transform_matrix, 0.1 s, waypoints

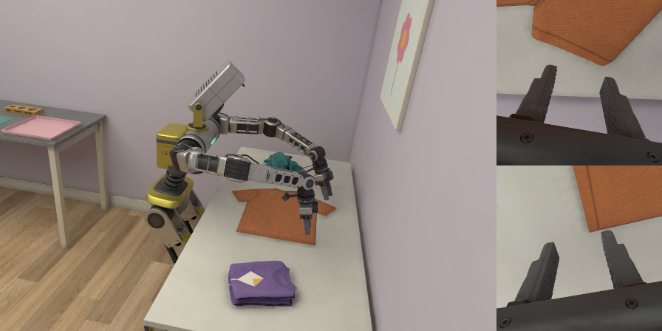R 578 -224 865, 20 -1 -98, 2 100 0, 45. L 660 99 858, 40 -15 -91, 32 95 -2, 46. Base. Camera 514 -1608 1735, -13 90 -41, 98 18 8
right matrix: -0.979 0.016 0.202 0.578 0.015 1.000 -0.006 -0.224 -0.202 -0.003 -0.979 0.865; gripper: 0.045
left matrix: -0.860 0.323 0.396 0.660 0.286 0.946 -0.152 0.099 -0.423 -0.018 -0.906 0.858; gripper: 0.046
base: 0.000 0.000 0.000

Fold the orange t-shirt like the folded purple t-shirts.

right matrix: -0.980 0.014 0.200 0.588 0.014 1.000 -0.005 -0.214 -0.200 -0.002 -0.980 0.850
left matrix: -0.864 0.317 0.391 0.670 0.281 0.948 -0.147 0.099 -0.418 -0.018 -0.908 0.845
